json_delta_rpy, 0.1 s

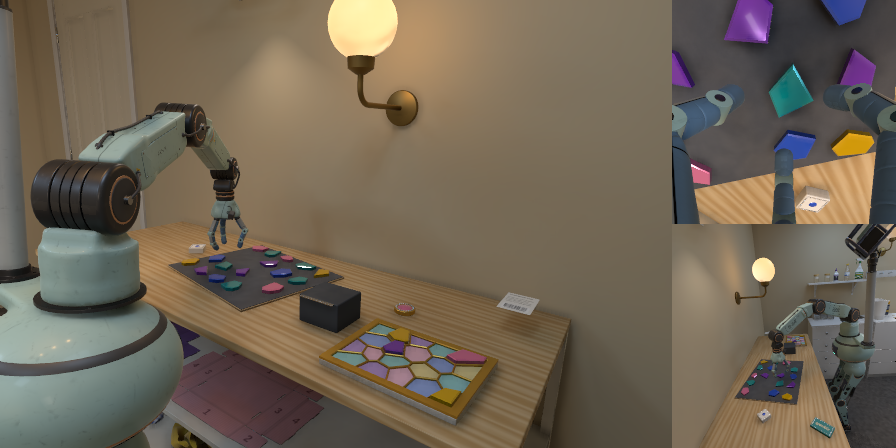R 567 362 98, 0 0 -100, -53 85 0, 70, tips 0 -43 147, 37 22 146, -37 22 147. Base. Camera -320 -722 493, 79 57 -23, 59 -81 2

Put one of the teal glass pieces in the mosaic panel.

{"arm": {"position": {"x": 0.9, "y": 5.5, "z": -14.2}}}
